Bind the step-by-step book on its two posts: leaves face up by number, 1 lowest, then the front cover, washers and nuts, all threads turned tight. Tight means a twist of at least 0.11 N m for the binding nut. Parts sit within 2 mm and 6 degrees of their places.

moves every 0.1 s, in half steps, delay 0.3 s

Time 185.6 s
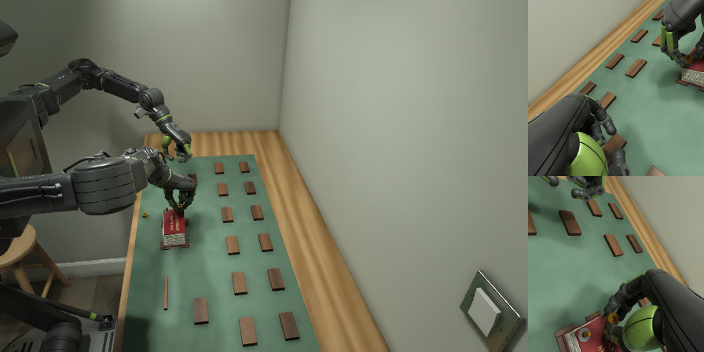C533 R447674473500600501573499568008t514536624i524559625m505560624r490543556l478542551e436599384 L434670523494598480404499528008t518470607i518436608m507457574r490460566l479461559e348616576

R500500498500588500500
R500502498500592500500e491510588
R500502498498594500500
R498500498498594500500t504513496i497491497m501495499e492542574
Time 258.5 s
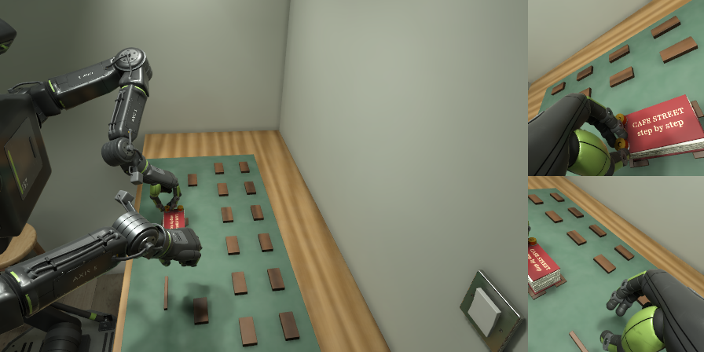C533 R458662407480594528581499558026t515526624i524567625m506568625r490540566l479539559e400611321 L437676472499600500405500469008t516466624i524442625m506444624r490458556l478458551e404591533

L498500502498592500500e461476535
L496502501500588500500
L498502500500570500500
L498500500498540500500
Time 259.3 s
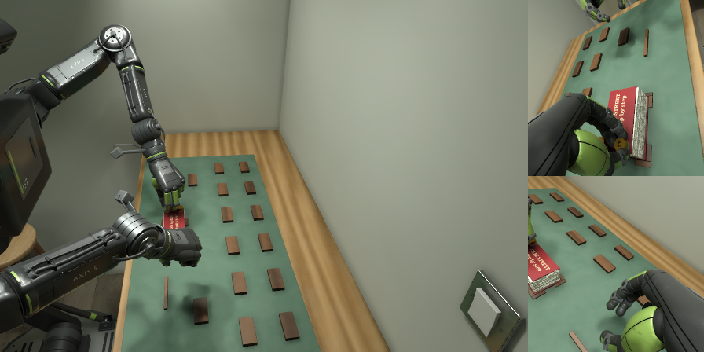C533 R458662407480594528581499558026t515526624i524567625m506568625r490540566l479539559e400611321 L437676472499600500436499577008t515466624i524442625m506443625r490458556l478458551e393577539

L500500500500516500500
L500500502500518500500
L500500502500518500500
L500500502500516500500e498556535
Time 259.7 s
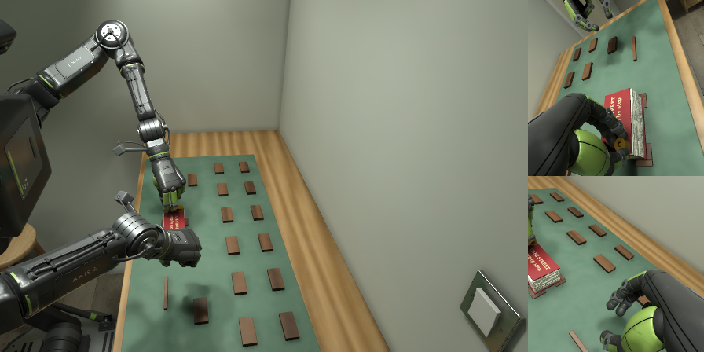C533 R458662407481594528581499558026t515526624i524567625m506568625r490540566l479539559e400611321 L437676472499600500445499584008t515466624i524442625m506443624r490457556l478458551e394579541

L500500502500518500500
L500500500500536500500e502588534
L500500500500560500500e505614532
L499502504500574500500
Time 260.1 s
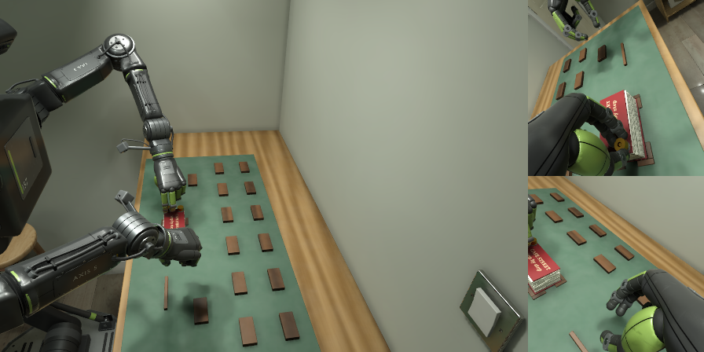C533 R458663407480594528581499558026t515526624i524567625m506568625r490540566l479539559e400611321 L437676472500600500457499590008t515466624i524442625m506443624r490457556l478458551e393592549

L498502502500584500500
L498502500500592502500i498509497
L498502500500596502500e554528437
L498502498500598500500
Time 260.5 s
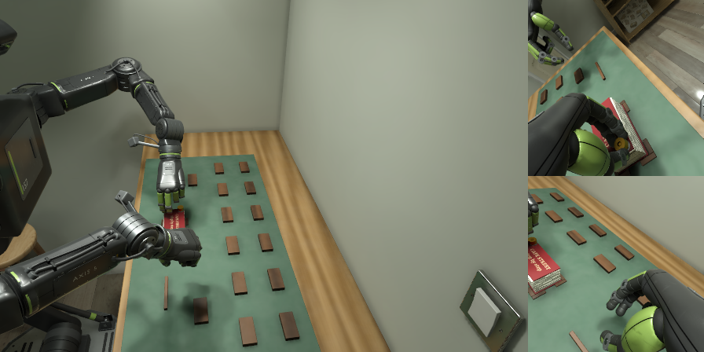C533 R458662407480594528581499558026t515526624i524567625m506568625r490540566l479539559e400612321 L437676472500600501503499600008t515465624i524441626m506443625r490457556l478458551e396611551

L498502498500598500500e552512421
L498502498502598500500
L496502499502596500500e541494417
L496502501502596500500e532486423
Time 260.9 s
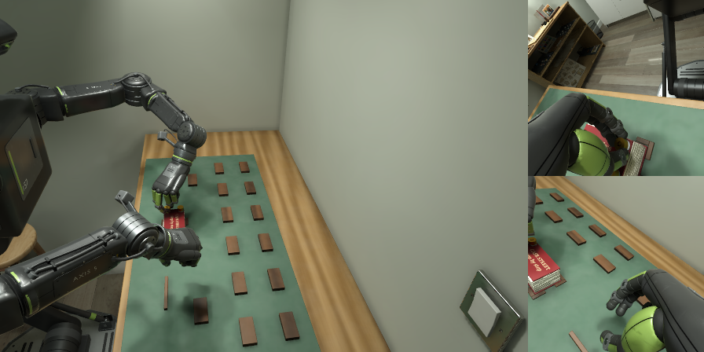C533 R458662407480594528581499558026t515526624i524567625m506568625r490540566l479539559e400611321 L438676472500600500575500567008t515465624i524442626m506443625r490457556l478458551e407616537

L496500501502598500500
L496502501502596500500e522494434
L496502501502588500500
L496500501502576500500
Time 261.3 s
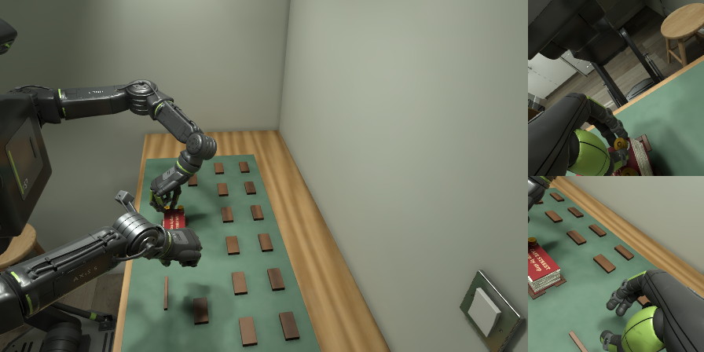C533 R459663407480594528581499558026t515526624i524567625m506568625r490540566l479539559e400612321 L438676472500600499600500509008t515465624i524442626m506443625r490457556l478458551e414614521

L496500501502560500500e506490472
L496502501502544500500
L496502501502524500500
hold
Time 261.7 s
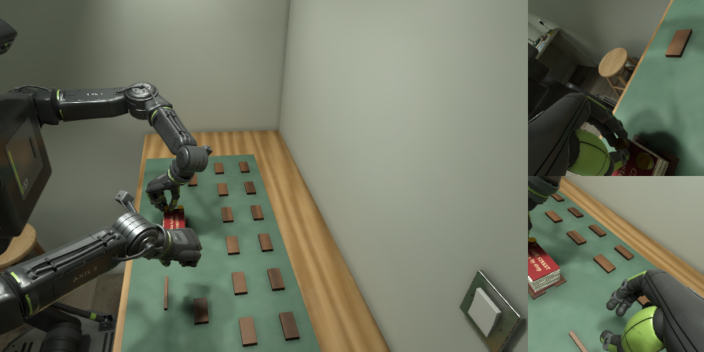C533 R458662407480594528581499558026t515526624i524567625m506568625r490540566l479539559e400611321 L437676472500600499586500450008t515466624i524442625m506443624r490457556l478458551e416612514

hold
Lt500491498i499506498m500502500
Lt500498500i500501500m500501500
Lt500501500i500498500m500499500
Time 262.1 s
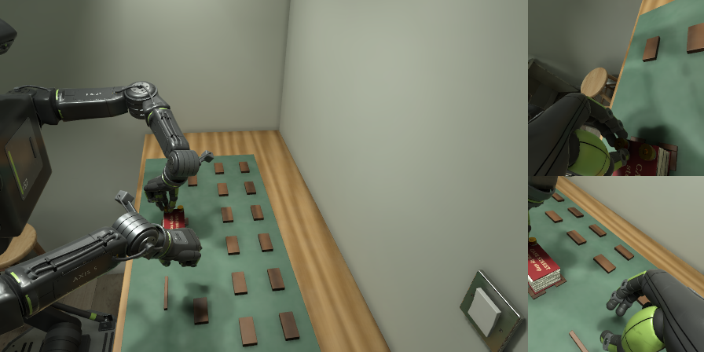C533 R458662407480594528581499558026t515526624i524567625m506568625r490540566l479539559e400611321 L437676472499600500578500437009t515466624i524442626m506443625r490457556l478458551e416611513

Lt500503500i500496500m500496500
L498500500t500505500i500493500m500493500r500500501l500500501
Lt500505499m500493500r500501502l501502503
Lt500503500r500502506l500501503
Li500499500r500501504l501502505
L497496503500494498500l500500503
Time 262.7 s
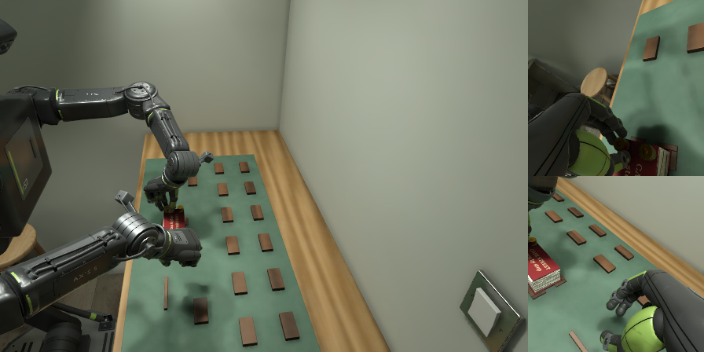C533 R459662407480594528581499558026t515526624i524567625m506568625r490540566l479539559e400611321 L437677471499600500578500437018t515470625i524436626m506438625r490458557l478458552e416611512

L497490505502476500500i500501500r500500502l500500503
L497486505502458500500r500500502l500500502
L498492502500438500500r500500502e496500517
L498496502500420500500r500500502l501500501
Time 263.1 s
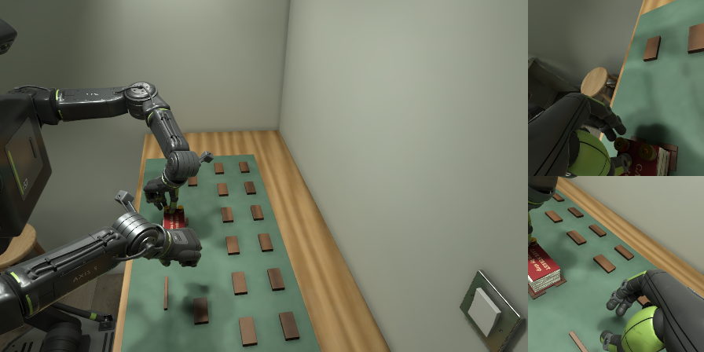C533 R458662407480594528581499558026t515526624i524567625m506568625r490540566l479539559e400611321 L437676471500600500581500441023t515472625i524434626m506434625r490459562l478460556e416611513

L498498502500410500500r500500502l501500501
L498498502498402500500e482510559
L497498503500398500500l500501501
L497498503500398498500r500501501e466498577
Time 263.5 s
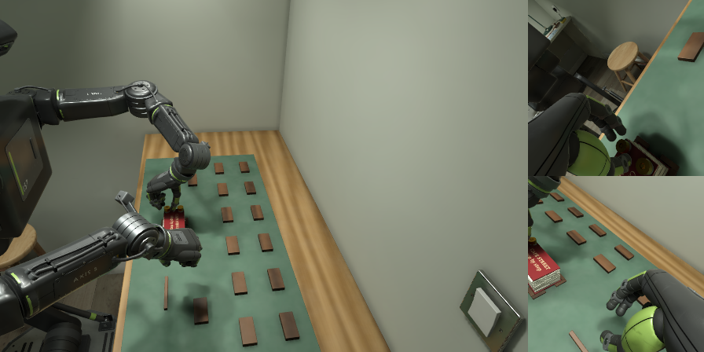C533 R458662407480594528581499558026t515526624i524567625m506568625r490540566l479539559e400612321 L437675472500600501599500488023t515472625i524435626m506434625r490459564l478460558e414613520

L496500501500398498500
L496496501500398500500e450492581
L498496500498400498500
L498498502500398498500e447472565
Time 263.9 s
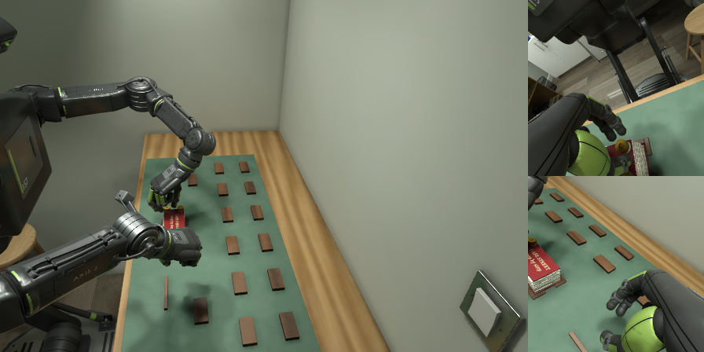C533 R459663407480594528581500558026t515526624i524567625m506568625r490540566l479539559e400612321 L437675472500600501579500562023t515472625i524435626m506434625r490460566l478461560e407613537

L498500502500402500500
L496498501498410498500e462446531
L496498499498428498500e475432510
L498496498500446500500
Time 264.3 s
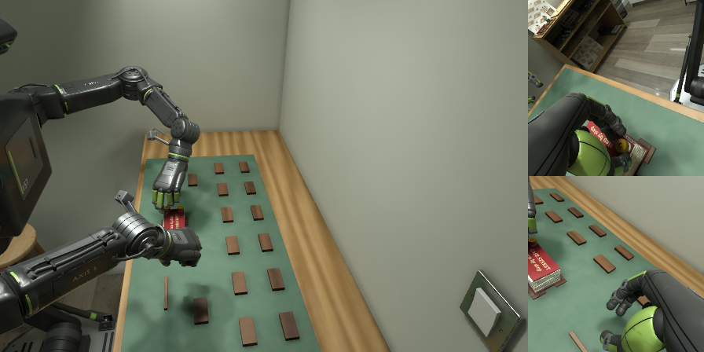C533 R458662407480594528581499558026t515526624i524567625m506568625r490540566l479539559e400611321 L437675472499600502514499599023t515472625i524435626m506434625r490460566l478461560e396607551

L498498500500454500500
L498498500500456500500
L498498500500458500500
L496498501500462500500e502442461
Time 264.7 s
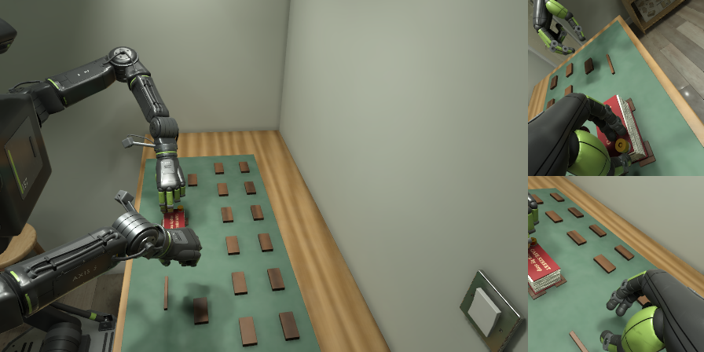C533 R458662407480594528581499558026t515526624i524567625m506568625r490540566l479539559e400611321 L437675472499600501463499593023t515472625i524435626m506434625r490460566l478461560e392593550

L496498501500466500500
L498498500500466500500e500532520
L498498502500466500500e501552533
L499498504500466500500e502550526
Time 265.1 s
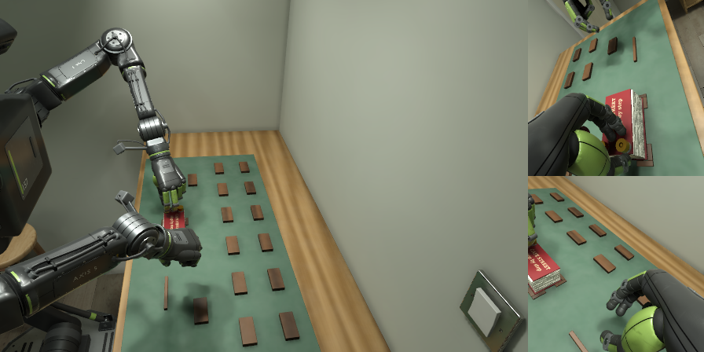C533 R458663407480594528581499558026t515526624i524567625m506568625r490540566l479539559e400612321 L437675472499600501437499578023t515472625i524435626m506434625r490460566l478461560e392582544

L500498502500458500500e506554519
L498498500500436500500
L498498500500416498500
L500498500500404498500
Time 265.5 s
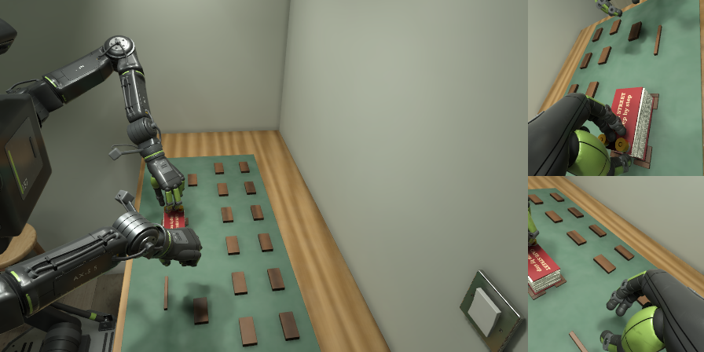C533 R458662407480594528581500558026t515526624i524567625m506568625r490540566l479539559e400612321 L437675472499600501419498559023t515472625i524435626m506434625r490460566l478461560e393593550

L500498500500398500500e559506423
L498500500500396500500
L496498501502398500500e551500409
L496500501502398502500e544502410
